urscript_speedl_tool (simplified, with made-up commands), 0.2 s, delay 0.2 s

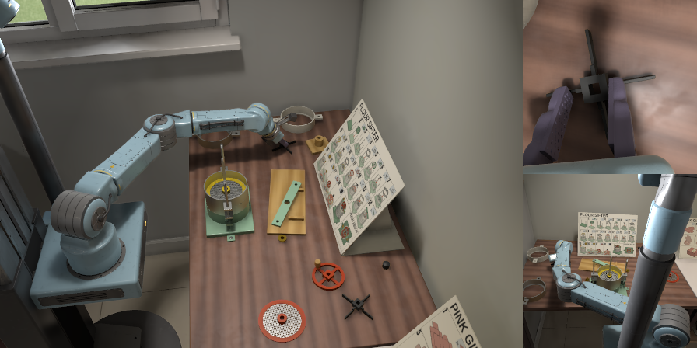R 45 1123 1425, 50 82 29, 50 0 -86, 35. Camera 1153, -2 67 75, 100 4 0

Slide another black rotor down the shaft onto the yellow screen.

speedl(in_tool([-0.001, -0.001, 0.001, 0.00, 0.00, 0.00]), a=5)
rq_move(255)
